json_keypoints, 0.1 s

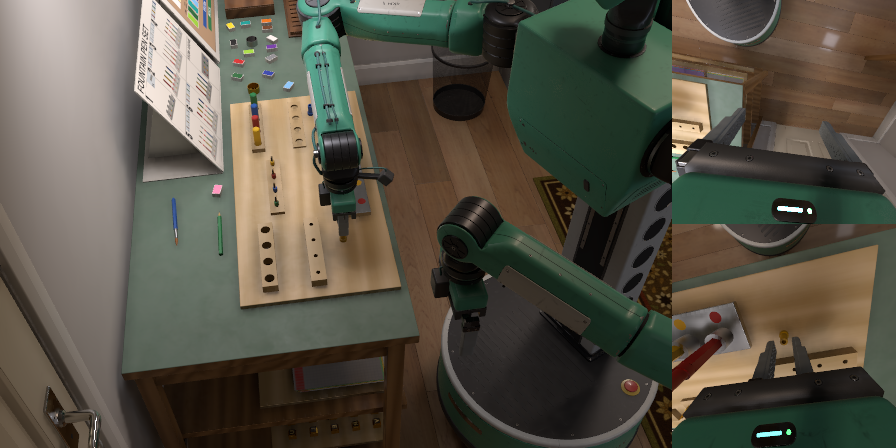R 490 -237 60, 0 0 -100, 44 90 0, 24. L 532 179 244, 0 0 -100, 42 91 0, 110. Base. Camera 1037 690 1230, -34 -59 -73, -85 53 -4
{"right": {"points": [489.9, -236.6, 180.4, 480.2, -256.9, 60.5, 499.6, -217.1, 60.4]}, "left": {"points": [531.7, 179.0, 363.8, 559.0, 238.0, 243.8, 504.4, 120.1, 243.8]}, "base": [0.0, 0.0, 0.000]}

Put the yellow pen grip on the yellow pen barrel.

{"right": {"points": [489.0, -236.2, 177.8, 479.8, -256.6, 57.9, 498.4, -216.4, 57.8]}, "left": {"points": [531.4, 179.0, 363.8, 558.7, 238.0, 243.8, 504.1, 120.0, 243.8]}, "base": [0.0, -0.1, 0.000]}
